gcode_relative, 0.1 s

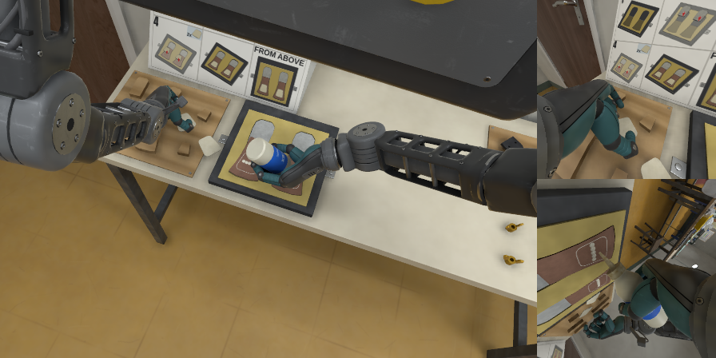R 127 81 94, 27 94 -21, -88 15 -46, 12, tips 15 32 123, 20 59 124, 4 60 123, -12 62 121. L 200 309 32, 37 -34 -86, -67 -75 1, 33, tips 16 -14 109, 16 -80 110, 6 -43 74, -10 -40 66. Base. Camera -280 -44 793, 45 12 -88, 35 -93 5

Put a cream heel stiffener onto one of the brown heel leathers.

T1 G91 G1 X0.0 Y0.0 Z0.0 A0.0 B0.0 C0.0 S0.0
T2 G91 G1 X-0.3 Y0.3 Z-3.4 A0.7 B0.8 C0.0 S32.9
